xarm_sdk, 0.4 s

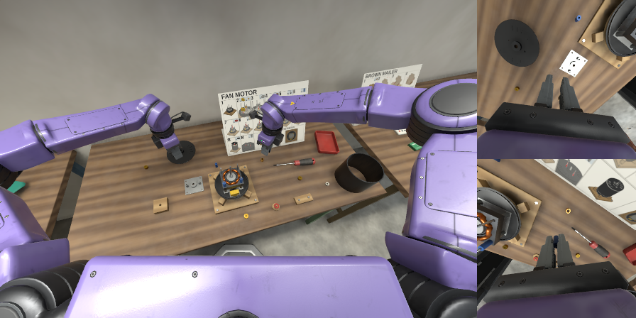R 515 -112 160, 0 0 -100, 80 -60 0, 11. L 488 241 178, 0 -1 -100, -83 -56 1, 18. Base. Head 0 57. Camera 120 0 713, 54 0 -84, 0 -100 0
right.set_servo_cartesian([515.3, -112.2, 160.2, 179.9, 0.1, 53.3])
right.set_gripper_position(99)
left.set_servo_cartesian([488.3, 240.7, 178.3, 179.6, -0.5, -55.7])
left.set_gripper_position(161)
base.move(0.0, 0.0, 0.0)
head.move(0.1, 57.4)

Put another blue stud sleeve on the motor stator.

right.set_servo_cartesian([463.2, -17.2, 205.3, 180.2, 0.2, 53.3])
right.set_gripper_position(4)
left.set_servo_cartesian([525.0, 306.6, 172.0, 179.8, -0.3, -55.7])
base.move(0.1, 0.0, 0.0)
head.move(0.1, 57.2)
